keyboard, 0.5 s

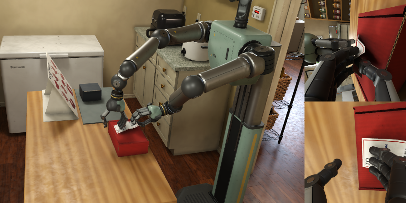R -125 851 1407, -9 100 -4, 94 9 33, 56, tips 0 -37 145, 23 36 146, 0 36 146, -23 36 146. L -20 848 1449, -90 30 -32, 29 95 10, 0, tips 0 6 144, 23 -2 145, 0 -8 146, -23 -3 145. Base. Camera 1821, 4 45 89, 100 -9 0

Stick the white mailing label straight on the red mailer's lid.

R> d4 f19 w1 L> thumb 0 3 2 middle 0 -6 2
